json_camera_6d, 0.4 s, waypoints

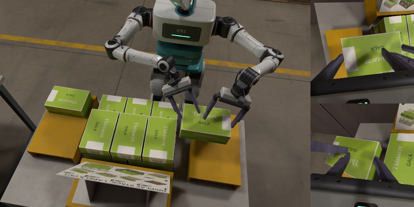R 159 45 1136, 43 84 33, -89 31 34, 81. L 296 78 1122, -29 71 64, -95 -29 -11, 128. Base. Camera 2068, 1 -57 -82
{"right": {"position": [0.159, 0.045, 1.136], "rotation": [-0.186, 0.435, -0.881, -0.885, 0.315, 0.342], "gripper": 0.081}, "left": {"position": [0.296, 0.078, 1.122], "rotation": [-0.107, 0.639, -0.762, -0.950, -0.292, -0.111], "gripper": 0.128}, "base": [0.000, 0.000, 0.000]}

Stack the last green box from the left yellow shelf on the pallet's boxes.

{"right": {"position": [0.098, -0.011, 1.157], "rotation": [-0.175, 0.434, -0.883, -0.854, 0.379, 0.356], "gripper": 0.077}, "left": {"position": [0.206, 0.018, 1.145], "rotation": [-0.101, 0.637, -0.764, -0.932, -0.328, -0.151], "gripper": 0.126}, "base": [0.000, 0.000, 0.000]}
